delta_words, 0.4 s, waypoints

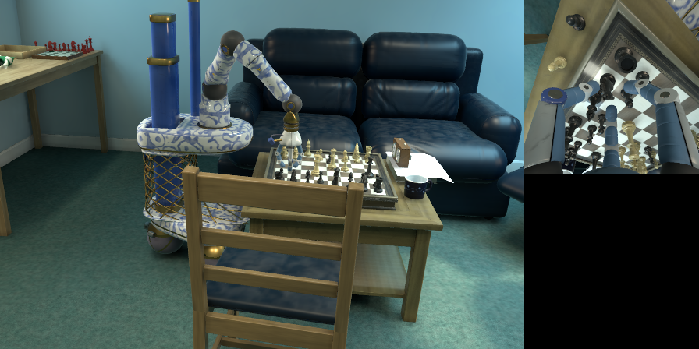R 130 698 1887, 0 100 0, -1 0 100, 40, tips 0 -28 146, 24 14 147, -24 14 147. Base. Camera 839, 1 36 93, 100 -3 0

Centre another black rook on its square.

R left 43 down 7 away 2 tipaway 1 ccw 6 open 1t500500500i500499500m501499500 B500500500
